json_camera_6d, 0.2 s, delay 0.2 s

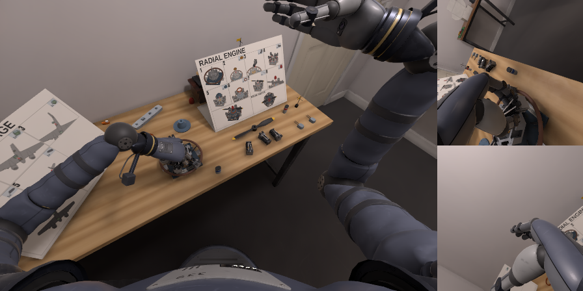R 99 -215 269, -99 6 -11, -11 -84 54, 96, tips 15 -12 123, 21 106 124, 4 106 125, -13 107 122, -28 104 102. L -141 61 625, -3 37 93, -100 3 -5, 20, tips 15 -29 124, 24 -64 125, 6 -64 125, -10 -43 56, -22 -42 51. Base. Head 0 54. Camera 625, 0 -58 -81
{"right": {"position": [0.099, -0.215, 0.269], "rotation": [0.053, -0.546, -0.836, -0.112, -0.835, 0.539], "gripper": 0.096, "thumb": [0.015, -0.012, 0.123], "index": [0.021, 0.106, 0.124], "middle": [0.004, 0.106, 0.125], "ring": [-0.013, 0.107, 0.122], "little": [-0.028, 0.104, 0.102]}, "left": {"position": [-0.141, 0.061, 0.625], "rotation": [0.049, 0.929, -0.368, -0.998, 0.035, -0.046], "gripper": 0.020, "thumb": [0.015, -0.029, 0.124], "index": [0.024, -0.064, 0.125], "middle": [0.006, -0.064, 0.125], "ring": [-0.010, -0.043, 0.056], "little": [-0.022, -0.042, 0.051]}, "base": [0.000, 0.000, 0.000], "head": [0.000, 0.950]}

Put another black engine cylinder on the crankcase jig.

{"right": {"position": [0.098, -0.214, 0.269], "rotation": [0.053, -0.546, -0.836, -0.112, -0.835, 0.538], "gripper": 0.096, "thumb": [0.015, -0.012, 0.123], "index": [0.021, 0.106, 0.124], "middle": [0.004, 0.106, 0.125], "ring": [-0.013, 0.107, 0.122], "little": [-0.028, 0.104, 0.102]}, "left": {"position": [-0.141, 0.062, 0.626], "rotation": [0.047, 0.919, -0.392, -0.998, 0.028, -0.054], "gripper": 0.005, "thumb": [0.018, -0.059, 0.112], "index": [0.022, -0.049, 0.120], "middle": [0.006, -0.051, 0.120], "ring": [-0.011, -0.043, 0.056], "little": [-0.021, -0.041, 0.051]}, "base": [0.000, 0.000, 0.001], "head": [0.002, 0.951]}
